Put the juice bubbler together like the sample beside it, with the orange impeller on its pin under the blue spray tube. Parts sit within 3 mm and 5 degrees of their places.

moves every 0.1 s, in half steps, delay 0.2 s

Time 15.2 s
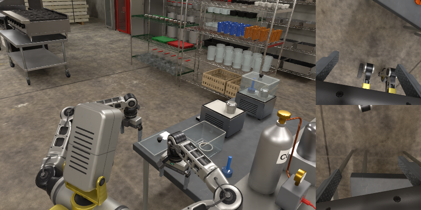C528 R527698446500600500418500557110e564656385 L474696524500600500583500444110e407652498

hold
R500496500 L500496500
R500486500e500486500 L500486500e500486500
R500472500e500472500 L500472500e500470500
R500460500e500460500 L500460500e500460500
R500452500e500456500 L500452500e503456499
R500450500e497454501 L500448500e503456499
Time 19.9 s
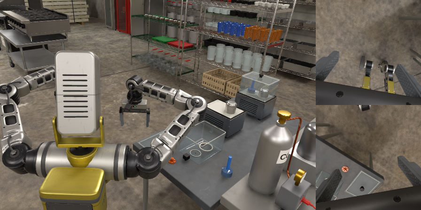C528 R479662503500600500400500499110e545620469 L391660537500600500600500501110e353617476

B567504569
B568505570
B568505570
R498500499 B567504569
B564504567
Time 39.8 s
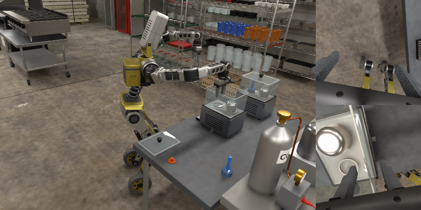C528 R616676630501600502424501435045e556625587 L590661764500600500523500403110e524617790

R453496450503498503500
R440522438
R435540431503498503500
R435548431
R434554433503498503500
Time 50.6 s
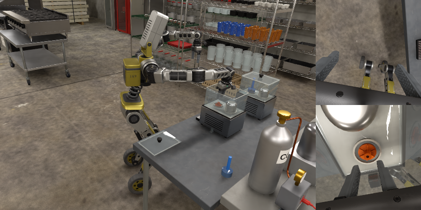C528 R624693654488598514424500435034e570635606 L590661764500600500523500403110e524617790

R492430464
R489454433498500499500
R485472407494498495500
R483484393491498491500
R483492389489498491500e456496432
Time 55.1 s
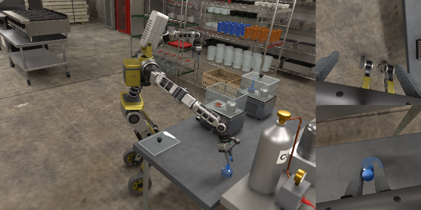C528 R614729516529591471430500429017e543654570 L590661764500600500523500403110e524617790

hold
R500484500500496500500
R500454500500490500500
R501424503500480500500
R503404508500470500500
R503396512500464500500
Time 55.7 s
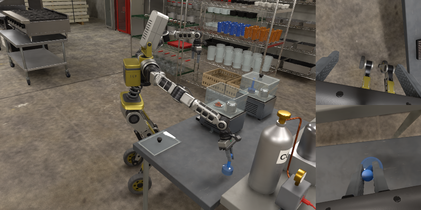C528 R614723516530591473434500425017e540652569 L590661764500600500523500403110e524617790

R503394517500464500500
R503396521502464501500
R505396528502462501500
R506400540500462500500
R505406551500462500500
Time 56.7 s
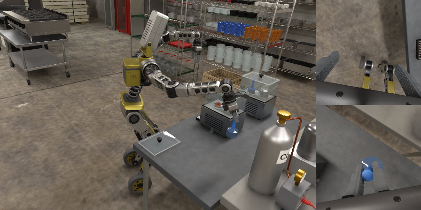C528 R617669540541591500501500400017e530642564 L590661764500600500523500403110e524617790

R510462603502462501500
R510462603502462501500
R507462604502462501500
R507464604500462500500e518476513
R507464604500462500500
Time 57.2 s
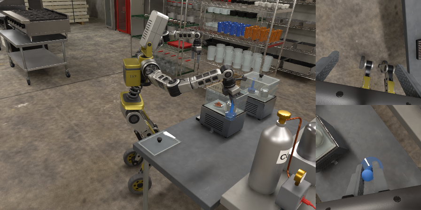C528 R619659565538591513533500406017e532640565 L590661764500600500523500403110e524617790

R506462604502462501500
R506464602502462501500
R506462602500462500500
R506462602500464500500
R506462602500464500500
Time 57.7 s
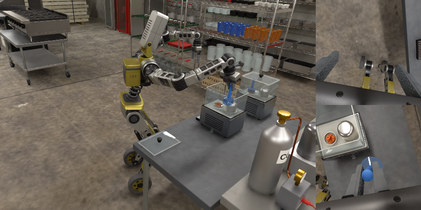C528 R621649593531592526564500423017e540633570 L590661764500600500523500403110e524617790

R506464602500462500500e537464543
R507466604503462499500
R506468604503464499500
R506476604500464500500
R507484606500462500500
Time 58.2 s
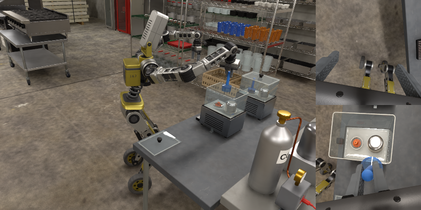C528 R623639625518591536589500454017e553623584 L590661764500600500523500403110e524617790

R506498604500462500500
R505516599500464500500
R504540583501466498500
R502564558503466499500
R499586530502472501500e512532499
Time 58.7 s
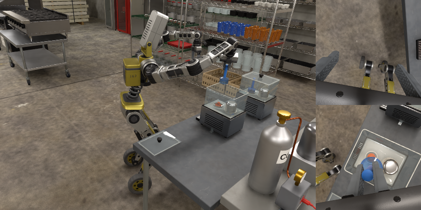C528 R625639650506592540599500484017e562620598 L590661764500600500523500403110e524617790

R499600511500484500500
R499606502
R499606497
R498592499
R500570500
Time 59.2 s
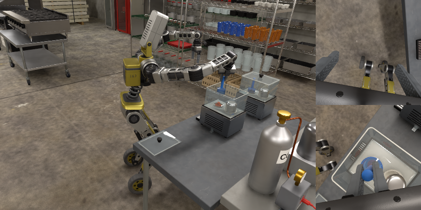C528 R625665656499591541600500501017e565630598 L590661764500600500523500403110e524617790

R500542500
R501516498500500500500
hold
hold
hold
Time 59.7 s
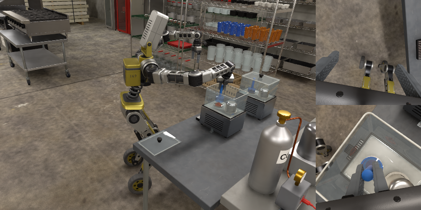C528 R625678656499591541600500501017e565637594 L590661764500600500523500403110e524617790

R502518501501500507500
R504534500500500513500
R506538501500500515500
R508530501500500513500
R506520501500500509500
R504512500
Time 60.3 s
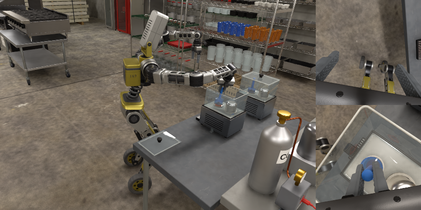C528 R625684656492591541600508501017e567639598 L590661764500600500523500403110e524617790

R506506501
R509504500499500497500
R503504499500500491500
R494504499500500485500
R487504499501500483500
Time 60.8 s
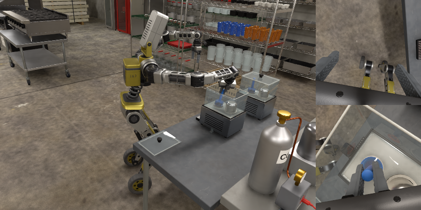C528 R627687656489591541599512501017e569641601 L590661764500600500523500403110e524617790

R486506498500500485500
R489504499500500491500
hold
hold
hold
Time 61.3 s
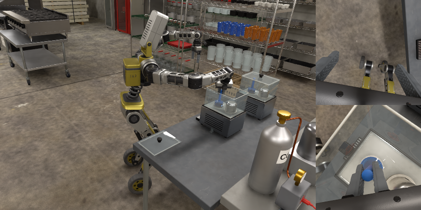C528 R624688656500591541600500501017e565641593 L590661764500600500523500403110e524617790

R500502500500500500533
hold
hold
hold
R500494500
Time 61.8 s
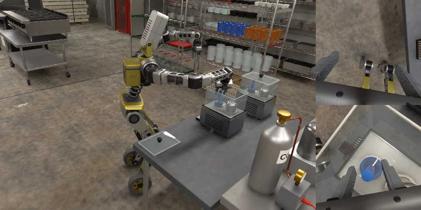C528 R624688656500591541600500501050e565641593 L590661764500600500523500403110e524617790

R500468500e497482501
R498440499e498470504
R494430495
R485434484
R463448461
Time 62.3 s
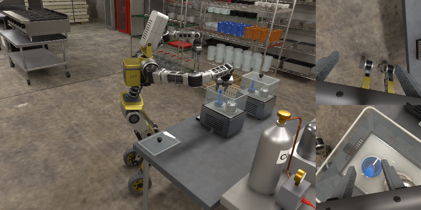C528 R624680656500591541600500501050e564637593 L590661764500600500523500403110e524617790

R440462440
R428474427502496501500
R422482425502492501500
R418494425499484502500
R414506428499476502500
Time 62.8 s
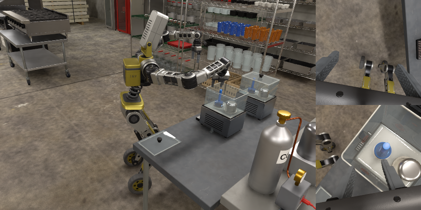C528 R608668640499591541600499503050e551636577 L590661764500600500523500403110e524617790

R412520433499474502500
R412534438499474502500
R412544442500474500500
R412552447500474500500
R414556452499474502500
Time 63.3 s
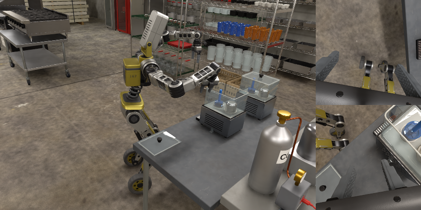C528 R584674622490591540597499526050e530644564 L590661764500600500523500403110e524617790

R415560455499474502500
R418564458499474502500e419530485
R420566459500474500500e423530491
R421568462500474500500e418528496
R421570462499474502500e423520500
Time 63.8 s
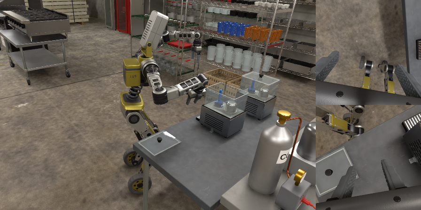C528 R563689611481591536589500546050e512650559 L590661764500600500523500403110e524617790

R422570464499474502500e421516504
R422572464499474502500
R422572464500474500500
R423572463500474500500
R423570463500474500500e433502518
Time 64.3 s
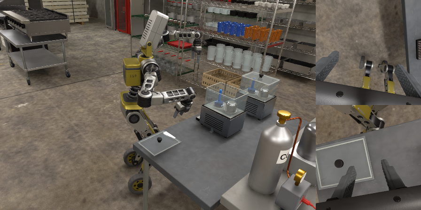C528 R541709601473591531575500566050e490656560 L590661764500600500523500403110e524616790

R423572463500476500500
R424570465500476500500
R429566468498476499500
R444554472498480499500
R459538479500486500500e492478503
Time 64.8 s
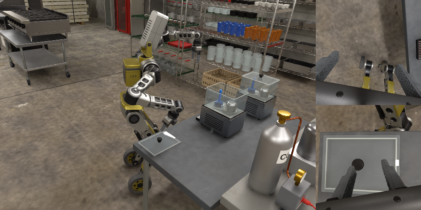C528 R520728592466591524557500582050e473654564 L590661764500600500523500403110e524617790

R478520490500492500500e503482499
R493506497e505490498
Re503496499
hold
hold
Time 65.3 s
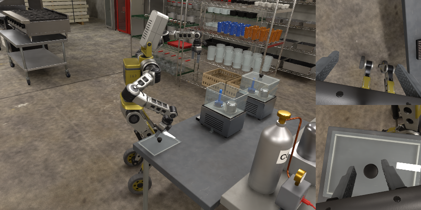C528 R512736588465591521549500587050e470650565 L590661764500600500523500403110e524617790

R505518498500500500516
R508536497
R507544499497500501500e526520490
R503542499
R500534500
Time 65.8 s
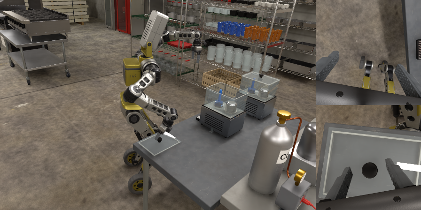C528 R513741588464591520549500587066e473651564 L590661764500600500523500403110e524617790

R500524500
R500512500
R500504500
hold
hold
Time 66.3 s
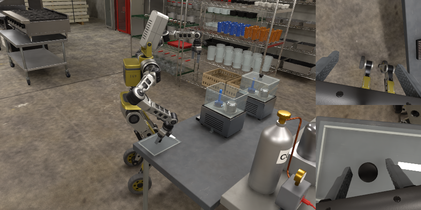C528 R513748588464591520549501587066e477654563 L590661764500600500523500403110e524617790

R500500500500500500460
R500500500500500500460
R500500500500500500460
R500500500500500500490
R500494500500500500490
R502470501500500500490
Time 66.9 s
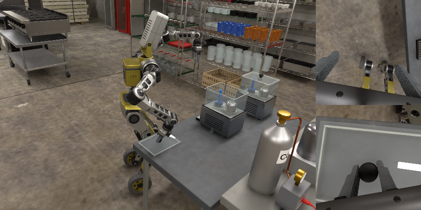C528 R513748588464591519550501587033e477654563 L590661764500600500523500403110e524617790

R505440502500502500500e469486510
R514414504502508501500e464482512
R525402507502512501500e474486510
R536402512500520500500e484492506
R545406516500526500500e498496499
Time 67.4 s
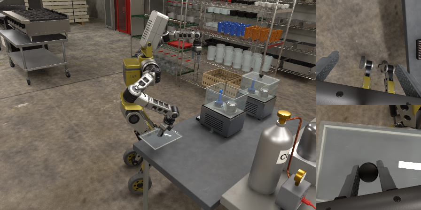C528 R516733588465591521553500585033e472651564 L590661764500600500523500403110e524617789

R553408518502530501500e519502493
R561412521502530501500e530506487
R567416522500530500500e545504483
R569420523500530500500e552504482
R573422522500530500500e559500481
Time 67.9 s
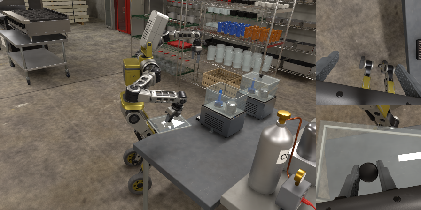C528 R530708593472591529573500569033e473650564 L590661764500600500523500403110e524617790

R575424523502528501500e567502482
R574426525502528501500
R579428525500530500500
R580432528500530500500
R582434528500530500500
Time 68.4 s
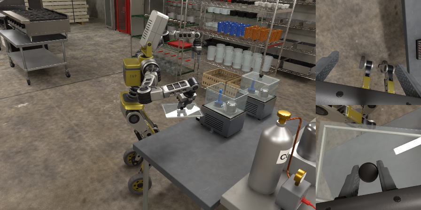C528 R550687599480591536589501546033e491650559 L590661763500600500523500403110e524617790

R581436530500530500500
R582438533500530500500
R585442536501528498500
R586446539501528498500
R587450542500530500500
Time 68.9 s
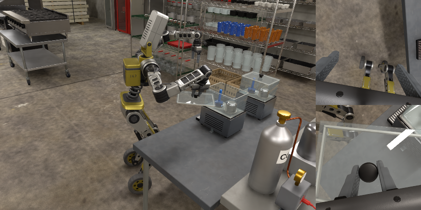C528 R572669607491591540598501520033e513647559 L590661764500600500523500403110e524617790

R589454545500530500500
R590462550501530498500
R590470554501530498500e571480541
R589478556498530499500e567478546
R589486560498530499500e566476552
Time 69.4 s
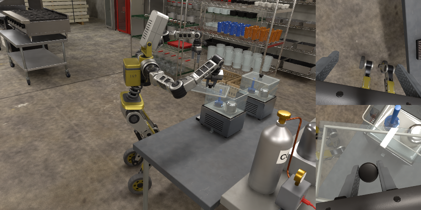C528 R597657619502591542600501492033e537643567 L590661764500600500523500403110e524617790

R588492562500530500500
R588494562501528498500
R584500558499528497500
R577506553499526497500
R562516542500522500500
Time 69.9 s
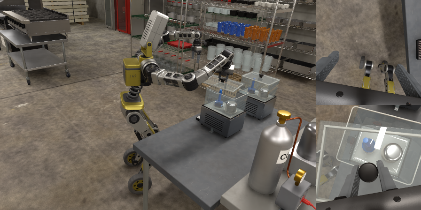C528 R621654636513591539594502465033e556637582 L590661764500600500523500403110e524617790

R546524530500518500500
R524532515
R507532503
R501520498
hold
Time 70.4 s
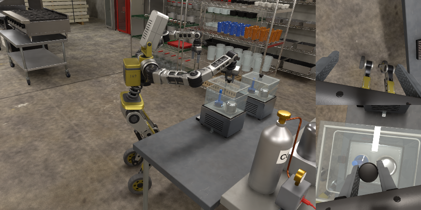C528 R633660645519591537587502451033e564637593 L590661764500600500523500403110e524617790

R498500499
R498500499500502500500
hold
hold
R500514504500498496500
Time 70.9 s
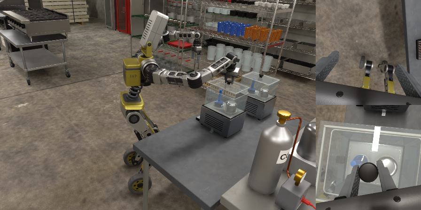C528 R633661645519591536587501450033e564638592 L590661764500600500523500403110e524617790

R503528508499498493500
R502530505
R500522504
R499520502501500498500
R498518499
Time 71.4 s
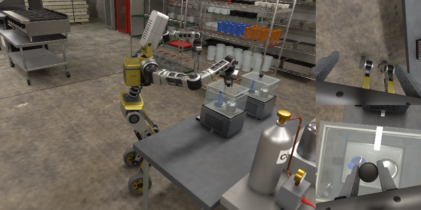C528 R634667646522591536587498451033e563640591 L590661764500600500523500403110e524617790

R496510498
R494504499
R496504500499500502500
R498508499498500504500
R502508501499500506500
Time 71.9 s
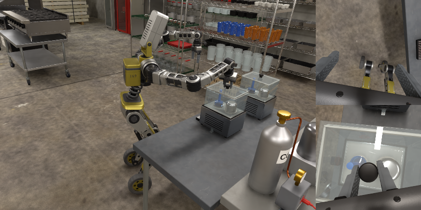C528 R633670646523590536587498451033e562642589 L590661764500600500523500403110e524617790

R504506502
R502504501
hold
hold
R501502498500500500533
hold
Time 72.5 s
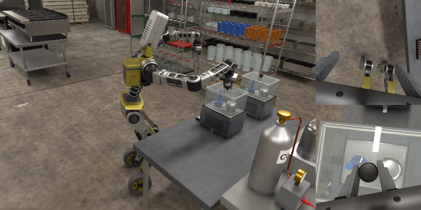C528 R633672646519591536587501451033e563642591 L590661764500600500523500403110e524617790

hold
hold
R499486502
R500460500
R493444501
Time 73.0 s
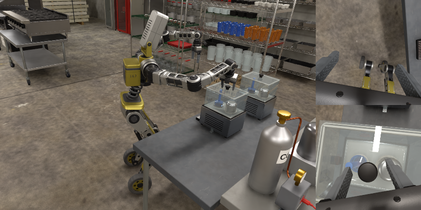C528 R633672646519591536587501451066e563643590 L590661764500600500523500403110e524617790

R480442500
R459450499e482476481
R432460495
R415470494
R412478495
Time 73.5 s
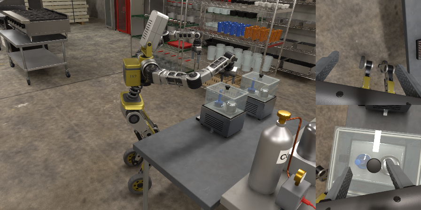C528 R629659646520591536587501451066e562637590 L590661764500600500523500403110e524617790

R422486497
R441490499
R462494500499500502500
hold
hold
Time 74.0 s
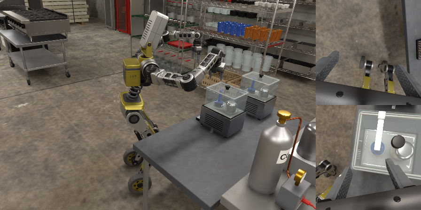C528 R608654645520591536587500451066e553637579 L590661764500600500523500403110e524617789

R500502500
hold
hold
hold
hold
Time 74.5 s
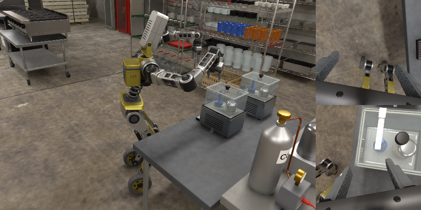C528 R606654645519591536587501451066e552637578 L590661764500600500523500403110e524617789

hold
hold
hold
hold
hold
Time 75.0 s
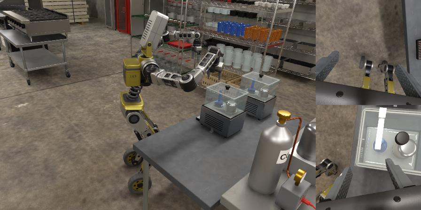C528 R606654645519591536587501451066e552637578 L590661764500600500523500403110e524617789

done
